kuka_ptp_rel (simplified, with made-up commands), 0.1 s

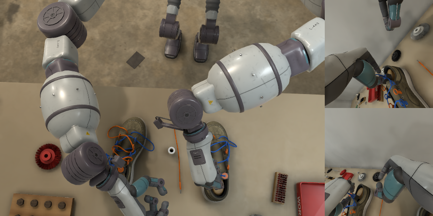R joints 128 25 -76 55 -64 57 -150, 1001 7 184, -27 74 -61, 96 24 -14, 3, tips 24 41 133, 27 75 136, 9 55 92. L joints 154 23 -114 88 59 -90 67, 917 139 160, 7 53 -85, -96 -19 -20, 3, tips 22 -41 153, 24 -75 155, 9 -54 92. Torso joints 240. Base. Camera 980 5 1023, -27 -6 -96, -16 99 -1

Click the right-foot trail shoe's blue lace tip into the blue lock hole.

L: PTP_REL {A1 0.28, A2 -0.42, A3 0.53, A4 -0.43, A5 0.38, A6 -0.49, A7 -0.47}
L: GRIP(2.6)
